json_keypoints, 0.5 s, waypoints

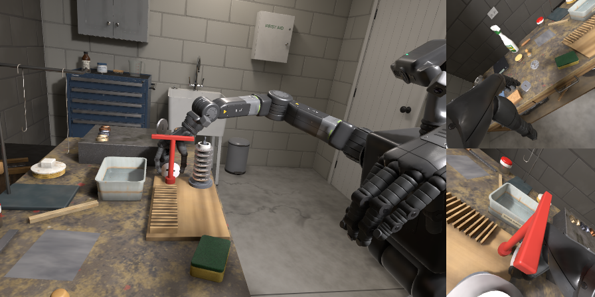R 650 -304 43, -1 13 -99, 100 8 0, 37, tips 15 10 125, 15 79 125, 7 44 63, -10 42 57, -22 41 51. L 381 281 238, 0 0 -100, -100 0 0, 96, tips 15 12 123, 21 -106 124, 4 -106 125, -13 -107 122, -28 -104 102. Base. Camera 657 542 411, -19 -93 -32, -98 16 12
{"right": {"points": [651.5, -319.4, 162.5, 621.5, -306.8, 43.5, 678.5, -302.1, 43.4], "thumb": [14.9, 9.6, 124.6], "index": [15.3, 78.9, 125.3], "middle": [6.7, 44.5, 63.3], "ring": [-9.7, 41.6, 56.6], "little": [-21.9, 41.0, 51.0]}, "left": {"points": [380.8, 280.8, 358.0, 322.6, 280.8, 238.0, 438.6, 280.6, 237.9], "thumb": [15.0, 12.0, 123.1], "index": [21.1, -105.6, 124.2], "middle": [4.0, -106.2, 125.3], "ring": [-12.6, -106.9, 121.5], "little": [-28.1, -104.4, 102.2]}, "base": [0.0, 0.0, 0.000]}

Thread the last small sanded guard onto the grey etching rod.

{"right": {"points": [651.5, -322.3, 204.8, 628.8, -309.1, 85.8, 671.2, -305.6, 85.7], "thumb": [16.0, 27.9, 122.8], "index": [16.9, 61.1, 122.5], "middle": [6.7, 44.5, 63.2], "ring": [-10.7, 42.4, 55.7], "little": [-21.6, 41.1, 50.7]}, "left": {"points": [380.6, 281.0, 358.0, 322.6, 280.9, 238.0, 438.6, 280.7, 237.9]}, "base": [0.0, -0.1, 0.000]}
